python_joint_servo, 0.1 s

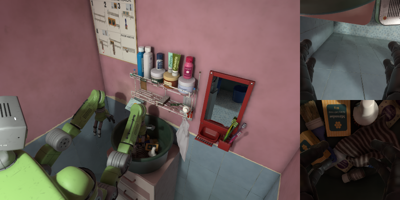R joints -7 35 46 37 71 -165 -117, 632 -151 1144, -1 -7 -100, -96 -29 3, 71, tips 18 -44 147, 18 44 147, -18 43 147, -18 -44 146. L joints -10 26 81 10 115 155 119, 595 109 1202, 1 -1 -100, -100 8 -1, 126, tips 18 74 147, 18 -74 147, -18 -74 147, -18 74 147. Torso joints 833. Base. Camera -98 -542 2055, 75 34 -57, 41 -91 -1
right.servo_j([-0.116, 0.606, 0.797, 0.646, 1.244, -2.887, -2.037])
right.gripper.move(0.071)
right.move_thumb(0.018, -0.044, 0.147)
right.move_index(0.018, 0.044, 0.147)
right.move_middle(-0.018, 0.043, 0.147)
right.move_ring(-0.018, -0.044, 0.146)
left.servo_j([-0.167, 0.457, 1.408, 0.169, 2.002, 2.704, 2.080])
left.gripper.move(0.126)
left.move_thumb(0.018, 0.074, 0.147)
left.move_index(0.018, -0.074, 0.147)
left.move_middle(-0.018, -0.074, 0.147)
left.move_ring(-0.018, 0.074, 0.147)
torso.move(0.833)
base.move(0.000, 0.000, 0.000)

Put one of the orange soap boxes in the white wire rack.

right.servo_j([-0.112, 0.624, 0.764, 0.661, 1.232, -2.879, -2.050])
right.gripper.move(0.072)
right.move_middle(-0.018, 0.044, 0.147)
right.move_ring(-0.018, -0.044, 0.147)
